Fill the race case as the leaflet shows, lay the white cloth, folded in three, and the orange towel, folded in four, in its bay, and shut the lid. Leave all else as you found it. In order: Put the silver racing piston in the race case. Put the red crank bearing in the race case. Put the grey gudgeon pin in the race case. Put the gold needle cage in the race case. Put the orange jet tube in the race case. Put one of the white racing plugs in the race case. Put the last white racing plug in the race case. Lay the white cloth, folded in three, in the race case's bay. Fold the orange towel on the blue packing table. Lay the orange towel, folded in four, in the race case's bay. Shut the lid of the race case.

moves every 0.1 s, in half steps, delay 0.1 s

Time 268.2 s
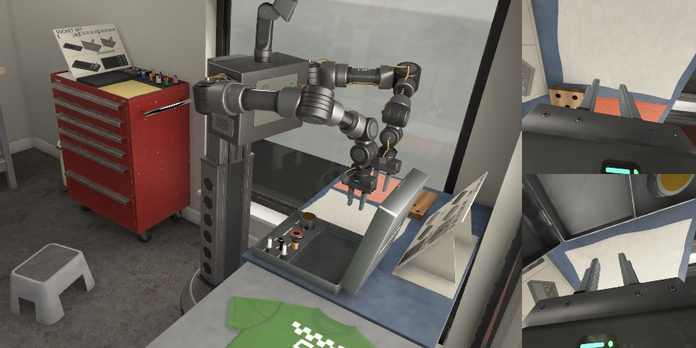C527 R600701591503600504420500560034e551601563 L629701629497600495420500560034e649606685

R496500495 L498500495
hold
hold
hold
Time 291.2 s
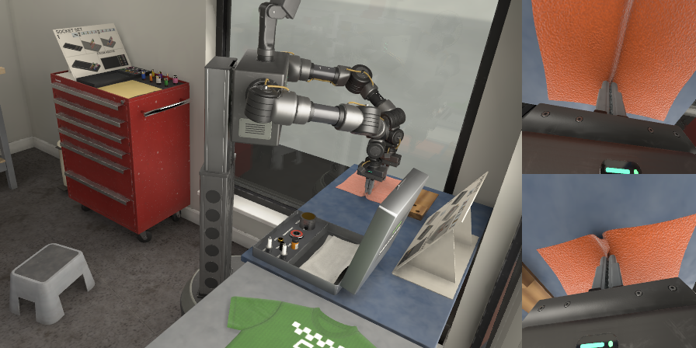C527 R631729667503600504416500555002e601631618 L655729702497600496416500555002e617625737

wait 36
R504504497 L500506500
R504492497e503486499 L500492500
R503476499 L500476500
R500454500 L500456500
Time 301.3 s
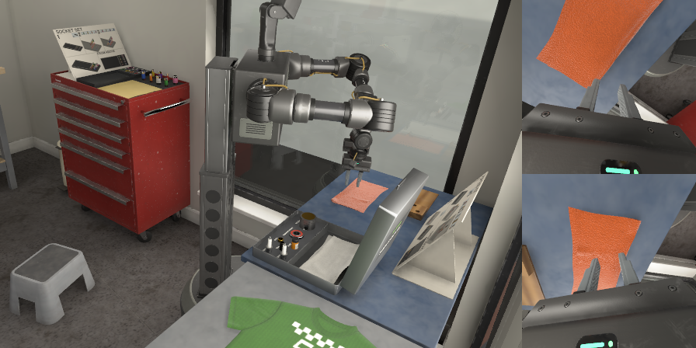C527 R611711650500600509401499510034e604615590 L615711688500600491401501510034e616614748

R538494495503462499500 L489494486497462501500e500500491
R539494498503462499500 L490494484497462501500e504498493
R538496499503460499500 L491496482497460501500e503500490
R536496500503460499500 L489496481498460499500
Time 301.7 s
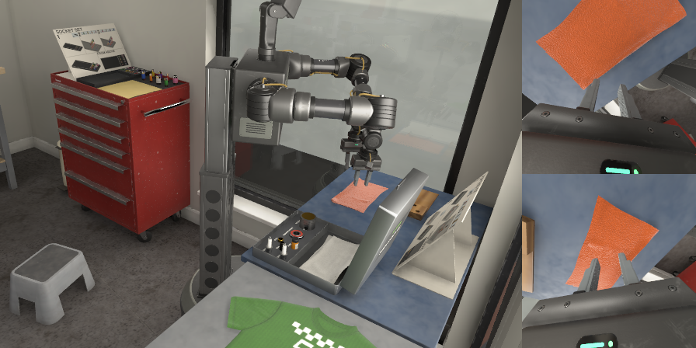C527 R619710650498599510401500483034e604613591 L613710685502599490402500482034e616614746

R535496502502460501500 L489498481498460499500
R532498503502462501500 L490498479498462499500
R531502505502460501500 L490502479498462499500
R529502508503460499500 L492502480498462499500
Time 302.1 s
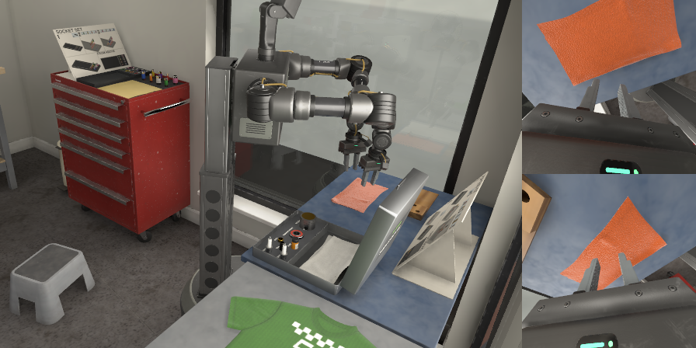C527 R625710650494599510410499456034e605611595 L611710681506599490410501456034e617616742

R527502509503460499500 L493504478498460499500
R524504510502462501500 L494504477498460499500
R523506512500462500500 L492506476498460499500
R522506514500462500500 L494506477498462499500
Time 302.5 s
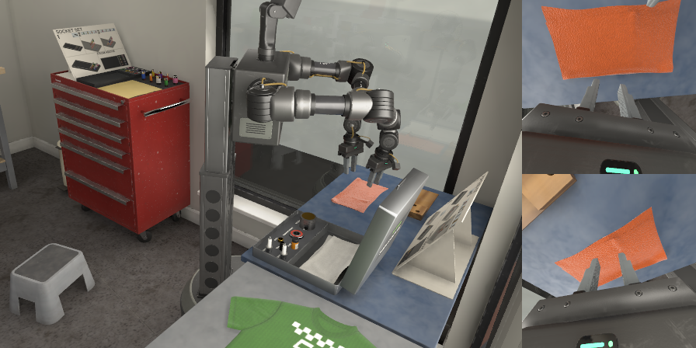C527 R631711652491599510426500433034e605611602 L610711676509599491426500433034e617618736

R520506513502464501500 L495506479498464499500e501504467
R518504509502468501500 L494504481498468499500e502498470
R512504506500476500500 L496504487500476500500e501500476
hold
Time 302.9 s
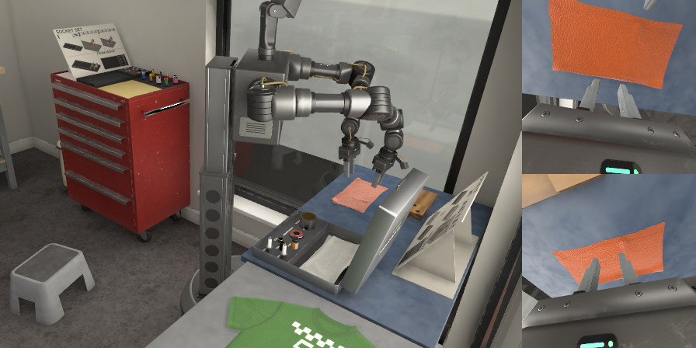C527 R634712654488599508443500418034e604612610 L608712672511599492443500418034e618619730

hold
L500500500
hold
R500502500502500501500 L500502500
R496516503507500508500 L503516499
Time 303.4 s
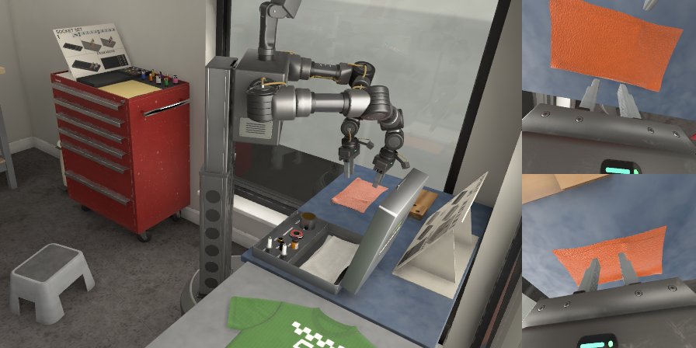C527 R635712655488599508444500417034e604612610 L609712672511599492444500417034e618619730

R495534506512500515500 L505534498501500503500
R495552506512500520500 L506554496503500504500
R495562506512498520500 L506564496503500504500
R495556504 L503558499
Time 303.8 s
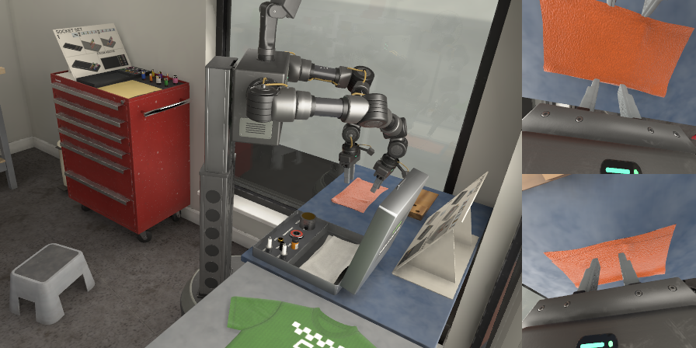C527 R633722656476596516444500417034e603622613 L610722671509599494444500417034e617627729

R497544501503500504500e492550516 L502544501
R497530501 L500530500
R497522501 L499522502
hold
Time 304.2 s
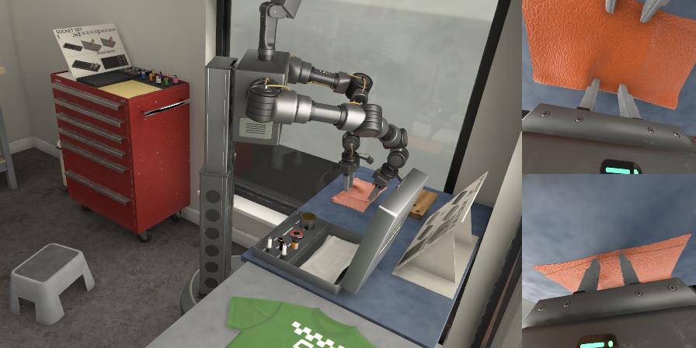C527 R633729656474595517444500417034e602630616 L610729672509599494444500417034e616632728

hold
hold
R501506498500500500490 L500506500502500501490
R501506498500500500490 L500506500502500501490
R500506500500500500490 L500504500499500502490
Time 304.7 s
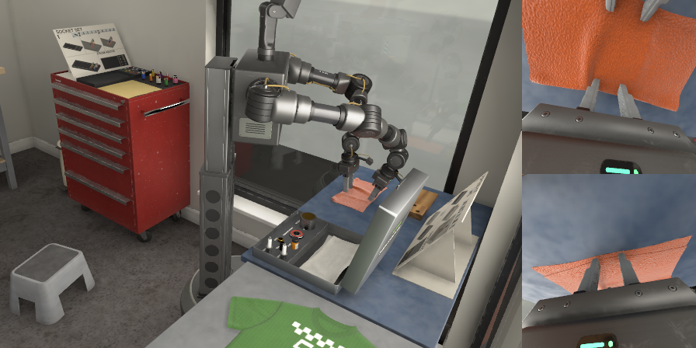C527 R633729656474595517444500417025e602630616 L610729671509599494444500417030e616632728

R500506500500500500490 L500506500499500502490
R500506500500500500490 L501506503500500500490
R500506500500500500493 L501504503500500500490
R500506500500500500493 L500504500500500500493
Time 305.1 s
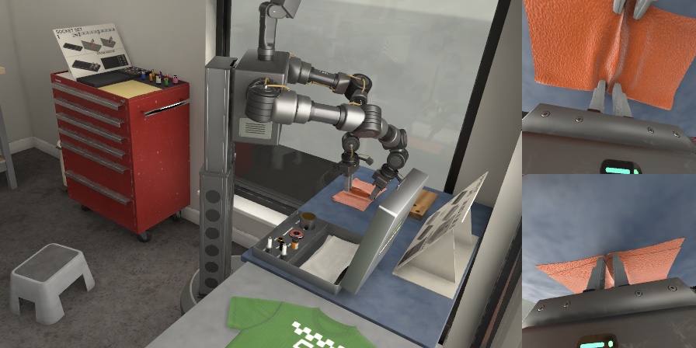C527 R633729656474595518444500417008e602630615 L610729672509599494444500417011e616632729

L500506500500500500494
hold
hold
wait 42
R501490498 L499490502
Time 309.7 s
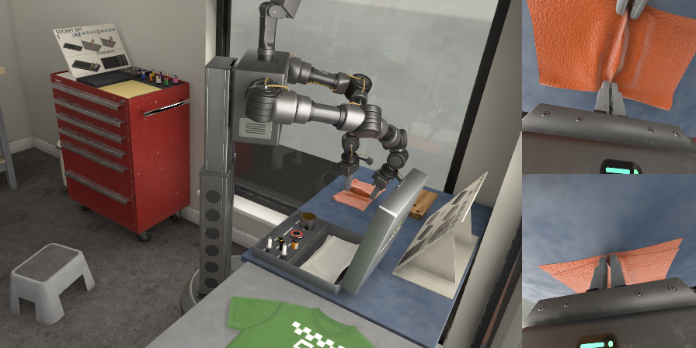C527 R633729656474595518444500417007e602630615 L610729671510599494444500417002e616632728

R501472498 L499472502
R503452499 L500452500e506460501
R500436500500500500495 L498436499e506446496
R498416499 L498418499e505434498
